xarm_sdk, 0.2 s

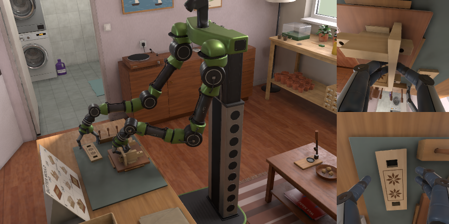R 729 -227 892, 0 0 -100, -98 -18 0, 96, tips 0 -57 146, 12 56 147, -12 56 147. L 557 -10 923, -5 -40 -91, 99 6 -8, 8, tips 0 13 144, 12 -12 146, -12 -12 146. Base. Camera 746 1570 1996, -26 -84 -47, -94 32 -5
right.set_servo_cartesian([728.8, -227.1, 891.7, 179.9, 0.1, -79.6])
right.set_gripper_position(647)
right.move_thumb(0.0, -56.7, 145.6)
right.move_index(11.5, 56.5, 146.9)
right.move_middle(-11.5, 56.2, 146.8)
left.set_servo_cartesian([556.6, -10.0, 922.8, -174.8, 23.5, 95.5])
left.set_gripper_position(52)
left.move_thumb(0.0, 12.6, 144.0)
left.move_index(11.5, -12.1, 146.1)
left.move_middle(-11.5, -12.3, 146.2)
base.move(0.0, 0.0, 0.0)

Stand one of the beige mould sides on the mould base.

right.set_servo_cartesian([728.9, -227.0, 869.7, 179.8, 0.2, -79.4])
right.set_gripper_position(593)
right.move_thumb(0.0, -52.4, 145.6)
right.move_index(11.5, 52.9, 146.9)
right.move_middle(-11.5, 51.8, 146.8)
left.set_servo_cartesian([556.0, -10.0, 922.2, -174.7, 23.5, 95.5])
left.set_gripper_position(54)
left.move_thumb(0.0, 13.3, 143.9)
left.move_index(11.5, -13.1, 146.1)
left.move_middle(-11.5, -13.3, 146.2)
base.move(0.1, 0.0, 0.0)
